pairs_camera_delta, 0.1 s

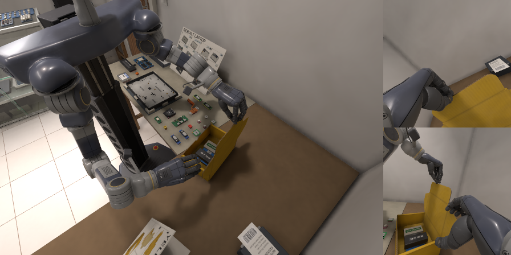R -21 125 653, 45 0 89, 82 -39 -41, 68, tips 15 5 125, 21 88 126, 4 88 125, -13 88 122, -27 90 109. L 158 -27 655, 35 77 54, -71 -17 69, 0, tips 14 -40 124, 21 -49 125, 4 -50 125, -12 -51 122, -28 -53 109. Base. Camera 805, -2 -62 -78

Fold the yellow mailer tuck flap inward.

R: position x=+0 y=+0 z=+0 grip=+1 thumb thumb_x=+0 thumb_y=+0 thumb_z=+0 index index_x=+0 index_y=+0 index_z=+0 middle middle_x=+0 middle_y=+0 middle_z=+0 ring ring_x=+0 ring_y=+0 ring_z=+0 little little_x=+0 little_y=+0 little_z=+0 | L: position x=-11 y=-2 z=+9 thumb thumb_x=+1 thumb_y=-3 thumb_z=-1 index index_x=+0 index_y=-2 index_z=+0 middle middle_x=+0 middle_y=+0 middle_z=+0 ring ring_x=+0 ring_y=+0 ring_z=+0 little little_x=+0 little_y=+0 little_z=+0 | base forward=+0 left=+0 turn_left=+0.0
